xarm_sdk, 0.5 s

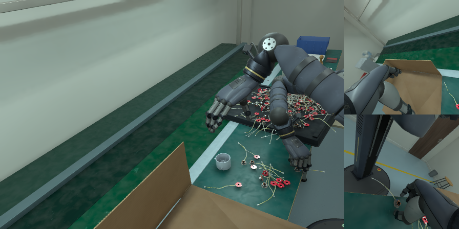R 272 -175 19, 0 0 -100, -31 95 0, 23, tips 15 20 124, 15 73 125, 6 43 74, -10 41 66, -21 39 60. L 618 -53 377, 0 0 -100, -100 0 0, 96, tips 15 12 123, 21 -106 124, 4 -106 125, -13 -107 122, -28 -104 102. Camera 870 547 765, -13 -87 -48, -97 20 -9
right.set_servo_cartesian([272.1, -174.7, 18.9, -179.8, 0.0, -161.7])
right.set_gripper_position(203)
right.move_thumb(15.0, 20.4, 124.3)
right.move_index(15.5, 73.4, 125.1)
right.move_middle(5.9, 43.2, 74.4)
right.move_ring(-9.7, 40.6, 66.3)
right.move_little(-21.4, 39.0, 59.9)
left.set_servo_cartesian([617.5, -53.2, 376.9, 180.0, 0.0, -90.0])
left.set_gripper_position(850)
left.move_thumb(15.1, 12.0, 123.1)
left.move_index(21.1, -105.7, 124.2)
left.move_middle(4.0, -106.2, 125.3)
left.move_ring(-12.5, -106.9, 121.5)
left.move_little(-28.1, -104.4, 102.2)

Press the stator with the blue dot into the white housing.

right.set_servo_cartesian([272.5, -174.8, 12.2, -179.8, -0.1, -162.2])
right.set_gripper_position(205)
right.move_thumb(15.1, 20.2, 124.3)
right.move_index(15.4, 73.5, 125.1)
right.move_middle(5.8, 43.5, 73.7)
right.move_ring(-9.7, 40.7, 66.2)
right.move_little(-21.4, 39.3, 59.3)
left.set_servo_cartesian([617.2, -53.3, 376.8, 180.0, 0.0, -89.9])
